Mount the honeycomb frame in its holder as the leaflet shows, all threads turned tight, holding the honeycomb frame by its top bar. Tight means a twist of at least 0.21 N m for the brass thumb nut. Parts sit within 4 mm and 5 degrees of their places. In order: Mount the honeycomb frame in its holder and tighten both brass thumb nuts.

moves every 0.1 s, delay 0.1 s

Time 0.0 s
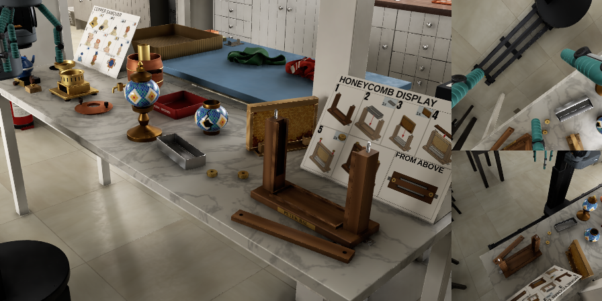C525 R384580548501600500433501574128e359495600

hold
B500498500
B500493500
B500486500
B500478500
B500471500
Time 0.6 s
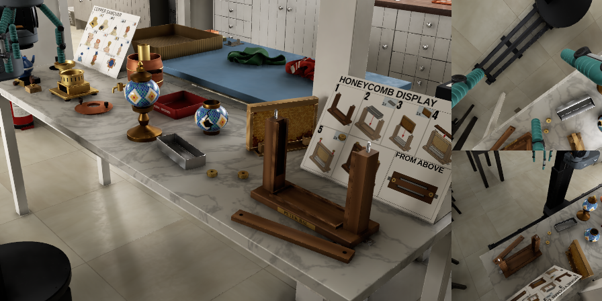C525 R388580544501600499433501574128e363495596

B500464500
B500458499
B499452499
B499447500
B500442500
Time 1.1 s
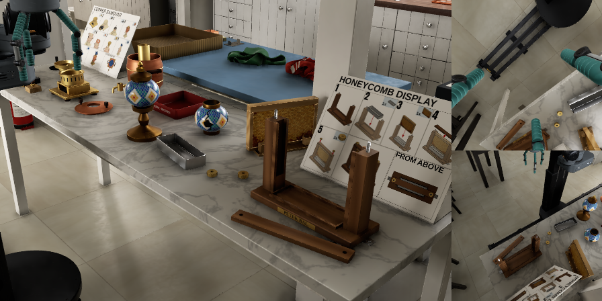C525 R403580526501600499433501574128e378495579

B500438500
B500434499
B500432499
B500430499
B500428500
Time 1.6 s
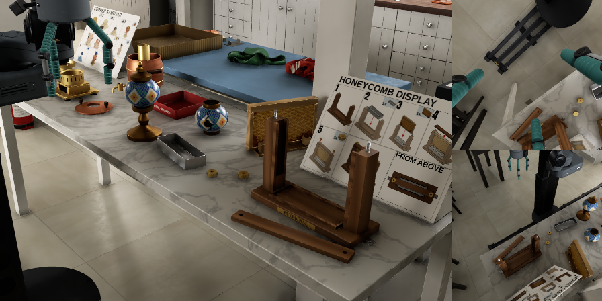C525 R427580500501600500433501574128e402495553

B500426500
B500427500
B500428499
B500429499
B500431500
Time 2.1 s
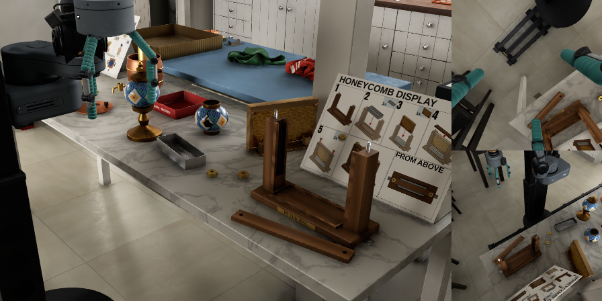C525 R453580471501600500433501574128e429495523

B500434500
B500438499
B500442499
B500447500
B500452500
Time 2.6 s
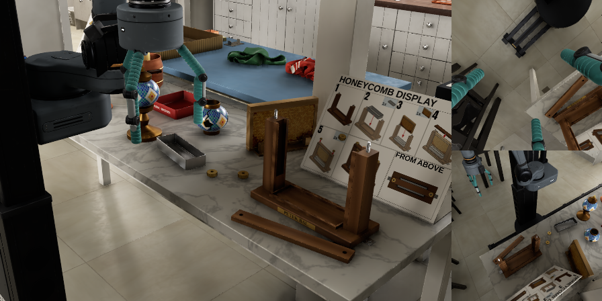C525 R475580446500600500433501574128e451495499

B500458500
B500464500
B500470500
B500477499
B500484500
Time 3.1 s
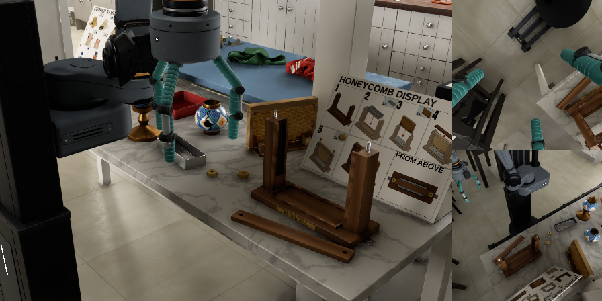C525 R488580433500600500433500574128e463495485

B500492500
hold
hold
hold
hold
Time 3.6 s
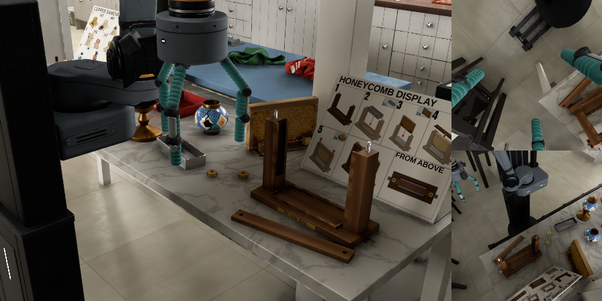C525 R489580432501600500433501574128e464495484

hold
R499503509500498500500
R498506519500495500500
R497510531500491500500
R496514540500488500500
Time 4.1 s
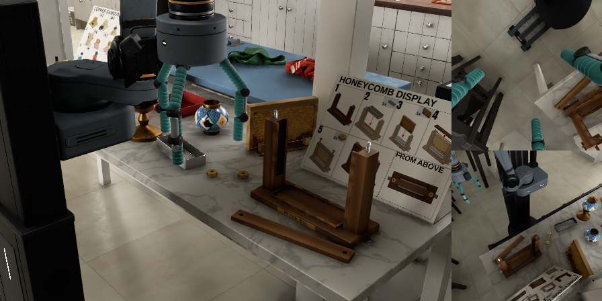C525 R488583439501600500428501569128e463494490

R495516547500487500500
R494517551500486500500
R494518552501485501500
R494518552501485501500e493501538
R495518551501486501500e497501540
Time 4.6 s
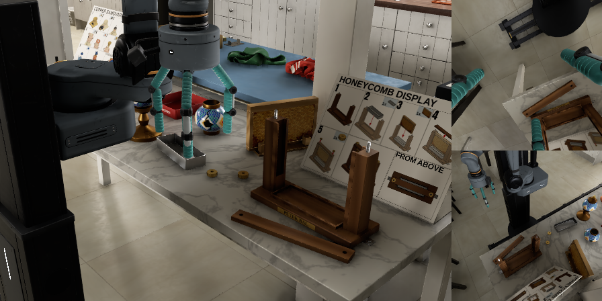C525 R485592465501600499412501548128e458494512

R495518552501486500500e497501541
R494518552500486501500e496501539
R494517551500487501500e496500537
R495517549501487501500e498498533
R495517548501488500500e496498528
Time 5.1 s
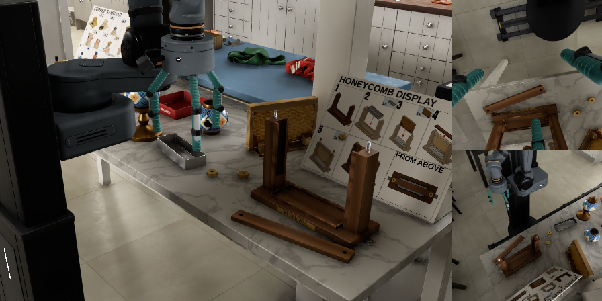C525 R483602492501600500403501524128e456494532

R495517548500488500500
R494518549500487501500
R493519550500487501500
R494519551500488500500
R494518552500488500500
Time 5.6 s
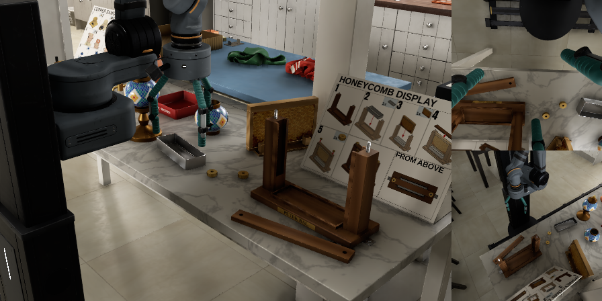C525 R480612519500600500400500502128e450494543

R494518552500488500500
R495519551500488500500e492509513
R495519551501488499500e494512514
R494519551501489499500e497511517
R495519551501490499500e497514519
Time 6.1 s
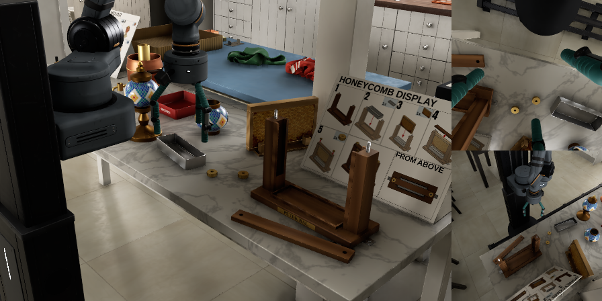C525 R477623546500600499402500481128e447499551

R496520552501490500500e499516522
R495520551501490499500
R495520551501491499500
R495520551501491500500
R495520552501492500500
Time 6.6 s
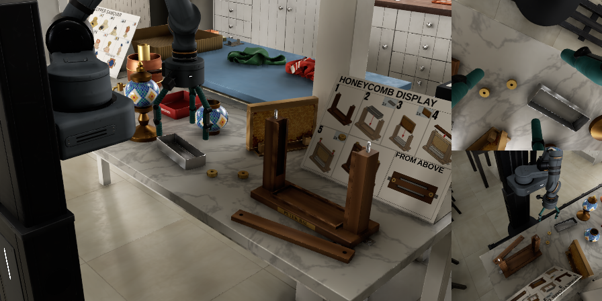C525 R475634573499600499406499465128e450508566

R495520552502492500500
R495520551502492500500
R495520551501492499500
R495520551501493499500
R495520550502493500500
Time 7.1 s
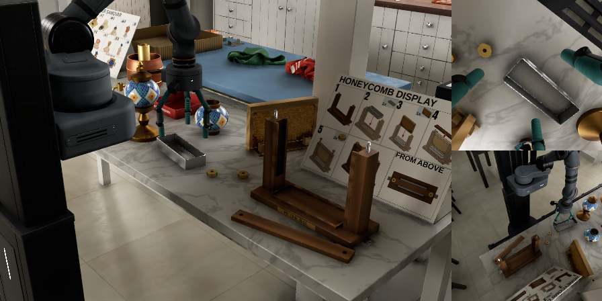C525 R472645600500600498412499452128e451519585

R497521541502494500500
R499522530502496500500
R500519517e502518511
R500513507501499500500e500512504
R500506501
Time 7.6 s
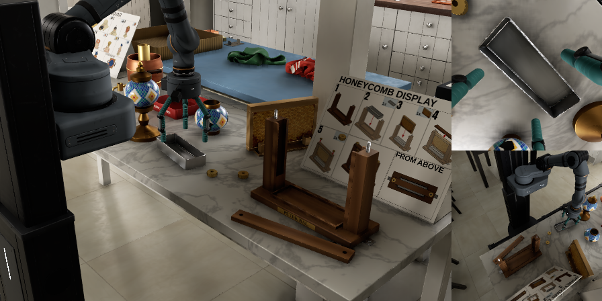C525 R470656614499600499415499447128e451530595

hold
R501500500
hold
hold
R500504502
R499510504501500499500
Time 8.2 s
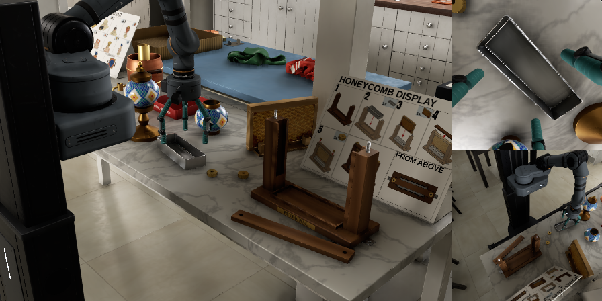C525 R470656614500600500415499447128e452531595

R499515504
R498517502
R499515502
R500512501
R500507500
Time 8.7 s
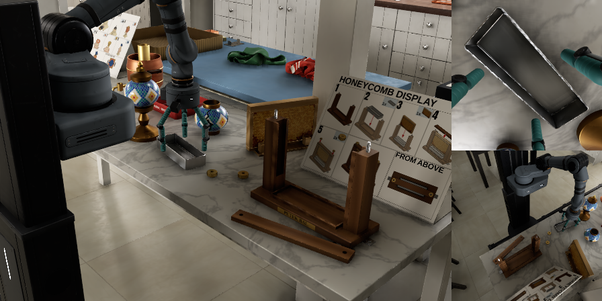C525 R470664615500600500415500447128e453537598

hold
hold
hold
R500500500500499500460
R500500500500499500460
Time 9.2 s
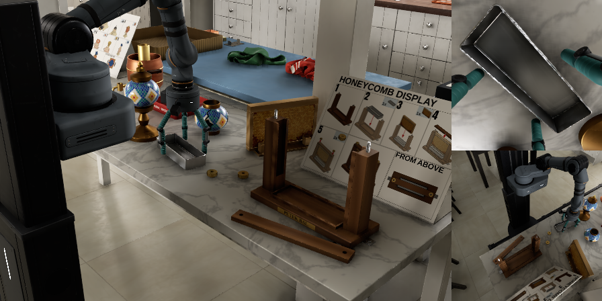C525 R470665615500600500415501447128e453537598

R500500500500500500460
hold
hold
hold
hold
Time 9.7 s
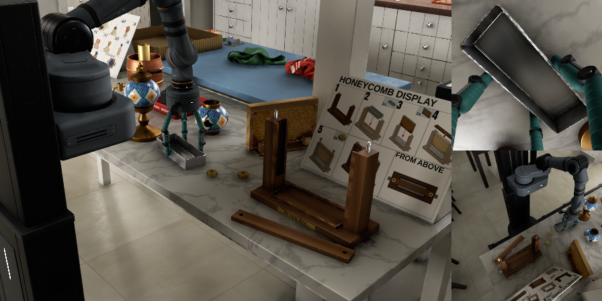C525 R470665615500600500416501446098e453537598

hold
hold
R501494500
R501486500
R500482500
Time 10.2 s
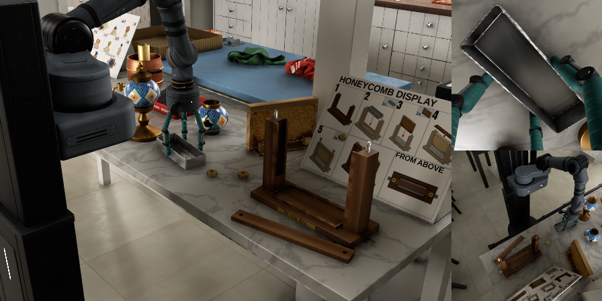C525 R470663615501600501416501446097e452535597

R499482500
R500489500
hold
R500500500
hold
